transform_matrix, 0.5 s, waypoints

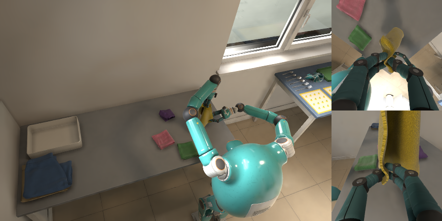R 487 -25 175, 7 92 -39, 100 -8 0, 0, tips 0 -7 146, 12 3 147, -12 3 147. L 501 43 348, 0 1 -100, 64 -77 -1, 0, tips 0 10 145, 12 -6 146, -12 -6 147. Base. Camera -434 759 1567, 60 -26 -76, -32 -95 7
right matrix: 0.027 0.997 0.073 0.487 0.385 -0.077 0.920 -0.025 0.922 0.003 -0.386 0.175; gripper: 0.000; thumb: 0.000 -0.007 0.146; index: 0.012 0.003 0.147; middle: -0.012 0.003 0.147
left matrix: 0.768 0.641 0.001 0.501 0.641 -0.768 0.014 0.043 0.010 -0.010 -1.000 0.348; gripper: 0.000; thumb: 0.000 0.010 0.145; index: 0.012 -0.006 0.146; middle: -0.012 -0.006 0.147
base: 0.000 0.000 0.000

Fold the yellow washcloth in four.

right matrix: 0.025 0.999 0.041 0.483 0.590 -0.048 0.806 -0.067 0.807 0.005 -0.590 0.198; thumb: 0.000 0.023 0.126; index: 0.012 -0.020 0.132; middle: -0.012 -0.023 0.133
left matrix: 0.866 0.500 0.005 0.495 0.500 -0.866 0.014 0.043 0.011 -0.010 -1.000 0.339; thumb: 0.000 -0.019 0.127; index: 0.012 0.018 0.133; middle: -0.012 0.017 0.133
